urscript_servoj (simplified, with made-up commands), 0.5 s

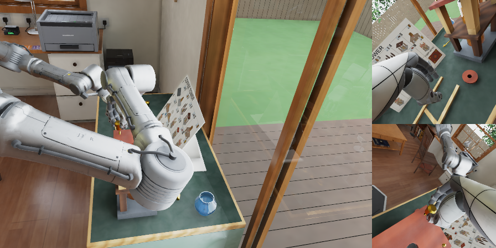R joints 55 41 -61 125 77 -64 -13, 470 12 307, 1 0 -100, -17 99 0, 19, tips 15 31 134, 26 67 135, 6 66 135, -11 47 60. L joints 21 52 -49 117 39 -51 15, 537 201 153, 0 0 -100, -71 71 0, 36, tips 14 -25 134, 26 -76 135, 7 -77 135, -11 -44 71. Torso joints 922. Base. Camera 206 -751 866, 48 67 -57, 84 -53 9
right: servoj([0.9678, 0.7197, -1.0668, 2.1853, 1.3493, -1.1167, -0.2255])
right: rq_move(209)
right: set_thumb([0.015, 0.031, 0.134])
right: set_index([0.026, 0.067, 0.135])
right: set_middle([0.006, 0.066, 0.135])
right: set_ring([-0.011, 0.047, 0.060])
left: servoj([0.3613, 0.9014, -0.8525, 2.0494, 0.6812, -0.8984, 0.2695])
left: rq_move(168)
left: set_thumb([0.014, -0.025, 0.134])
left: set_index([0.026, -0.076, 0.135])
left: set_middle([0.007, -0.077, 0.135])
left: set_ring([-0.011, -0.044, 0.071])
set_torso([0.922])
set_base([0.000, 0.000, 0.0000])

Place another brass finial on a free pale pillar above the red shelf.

right: servoj([0.9591, 0.7155, -1.0716, 2.1825, 1.3394, -1.1105, -0.2277])
right: rq_move(244)
right: set_thumb([0.015, 0.047, 0.130])
right: set_index([0.025, 0.059, 0.133])
right: set_middle([0.007, 0.059, 0.132])
right: set_ring([-0.011, 0.046, 0.060])
left: servoj([0.3607, 0.9018, -0.8523, 2.0496, 0.6814, -0.8975, 0.2691])
set_base([0.000, 0.000, 0.0005])
